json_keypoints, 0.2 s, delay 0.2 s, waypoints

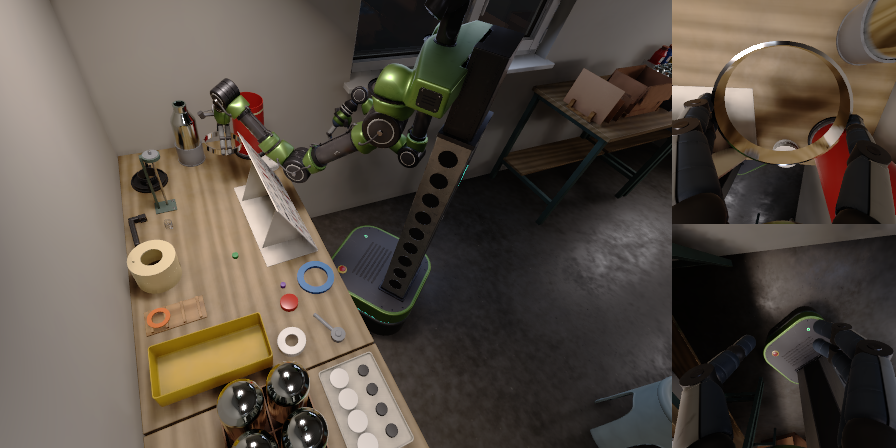R 411 -170 38, 0 0 -100, -59 -81 0, 64, tips 0 -41 146, 12 40 147, -12 40 147. L 684 301 174, 2 13 -99, 79 -61 -6, 126, tips 0 78 144, 12 -78 144, -12 -78 144. Base. Camera -206 1133 1041, 27 -62 -74, -86 -50 11
{"right": {"points": [410.6, -169.6, 158.1, 435.4, -135.9, 38.1, 386.3, -203.5, 38.1], "thumb": [0.0, -40.7, 145.5], "index": [11.5, 39.9, 146.7], "middle": [-11.5, 39.9, 146.7]}, "left": {"points": [681.0, 285.4, 293.3, 741.5, 256.3, 169.9, 625.7, 345.1, 178.7], "thumb": [0.0, 78.2, 144.1], "index": [11.5, -77.9, 144.4], "middle": [-11.5, -78.1, 144.2]}, "base": [0.0, 0.0, 0.000]}

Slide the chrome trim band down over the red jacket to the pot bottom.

{"right": {"points": [411.5, -169.5, 157.2, 435.4, -135.6, 37.0, 386.3, -203.9, 37.5], "thumb": [0.0, -41.0, 145.5], "index": [11.5, 40.4, 146.7], "middle": [-11.5, 40.3, 146.8]}, "left": {"points": [683.1, 275.1, 319.0, 742.9, 246.3, 195.7, 628.7, 333.8, 204.2], "thumb": [0.0, 67.2, 148.3], "index": [11.5, -69.7, 147.9], "middle": [-11.5, -70.6, 147.2]}, "base": [-0.2, 0.0, 0.000]}
